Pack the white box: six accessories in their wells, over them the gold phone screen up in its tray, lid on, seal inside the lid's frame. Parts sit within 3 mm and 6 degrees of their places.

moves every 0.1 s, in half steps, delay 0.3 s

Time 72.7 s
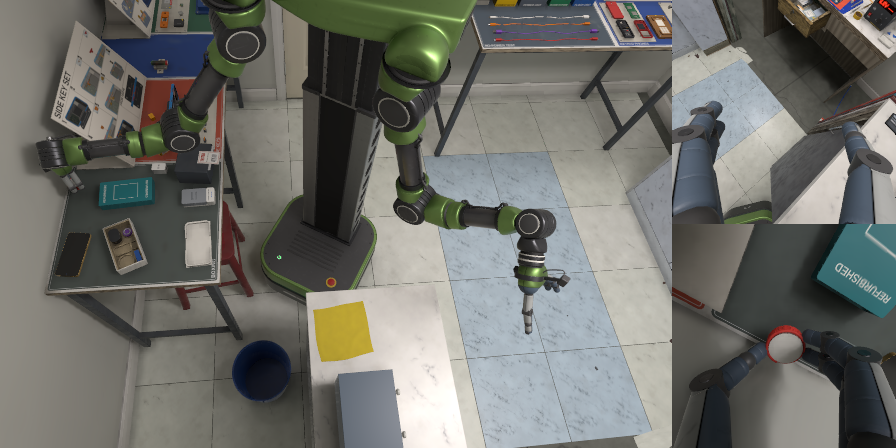C563 R304818448491600497567504426036t500474645i512528646m488526646e403767464 L647772335546576455437493423126t500575645i512426647m488426647e574778415

R539498451480498556500
hold
R510502487493498516500
R503502497
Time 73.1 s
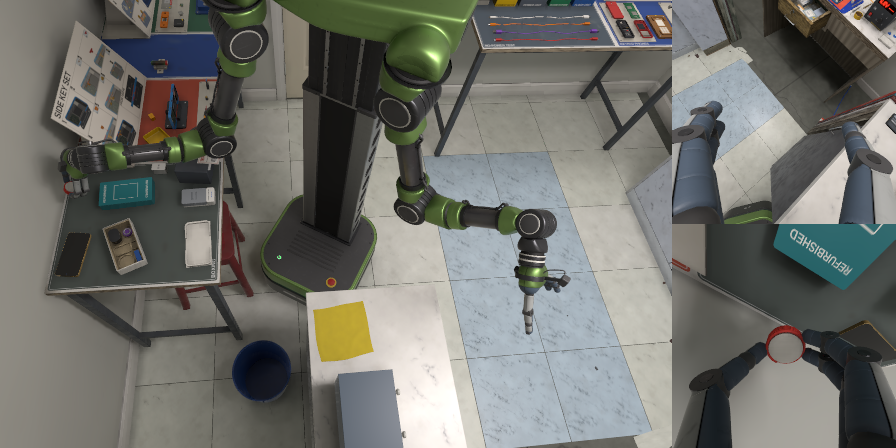C563 R312808436447583483561524424036t500474645i512528646m488526646e431779470 L648772335546577455437493423126t500575645i512426647m488426647e574778415

hold
hold
hold
B500506500
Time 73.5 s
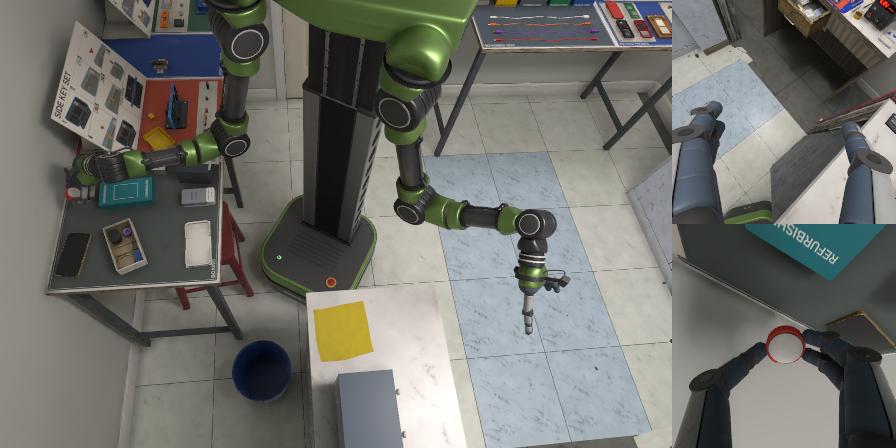C563 R313808433439577480559527424036t500474645i512528646m488526646e434780471 L647772335546577455437493423126t500575645i512426647m488426647e573778415

B500517500
B501532500
B501545500
B501555500
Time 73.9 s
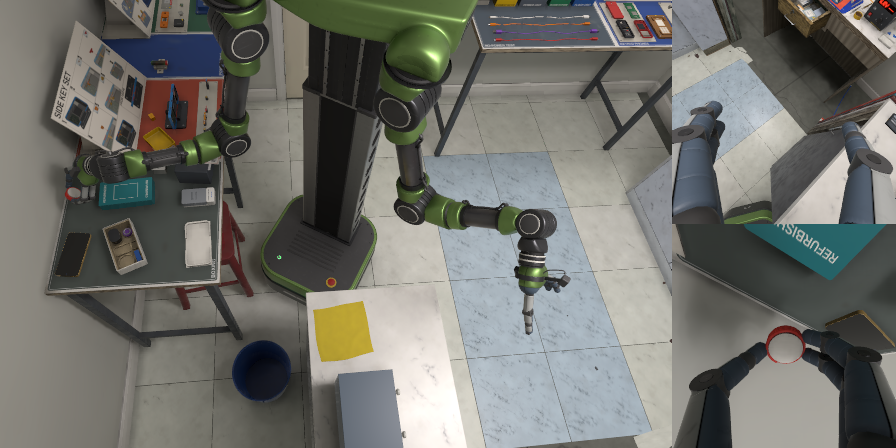C563 R314809433439577479559526424036t500474645i512528646m488526646e436780470 L648771335546576455437493423126t500575645i512426647m488426647e576778414

B501560500
B502560500
B502556500
B501548499
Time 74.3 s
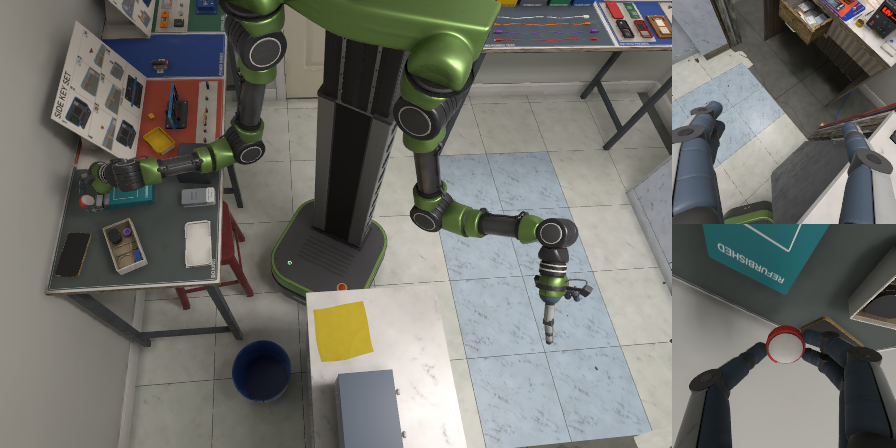C563 R328809425439577479559527424036t500474645i512528646m488526646e449780463 L662772328546576455437493423126t500575645i512426647m488426647e589778407

B500537499
B500523500
hold
hold
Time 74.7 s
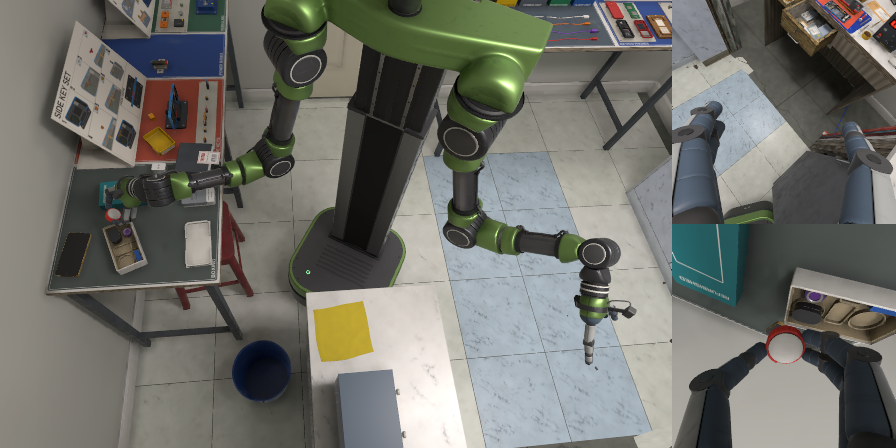C563 R351808414439576480559527424036t500474645i512528646m488526646e473780451 L685772315546577455437493423126t500575645i512426647m488426647e612778395

hold
hold
hold
hold
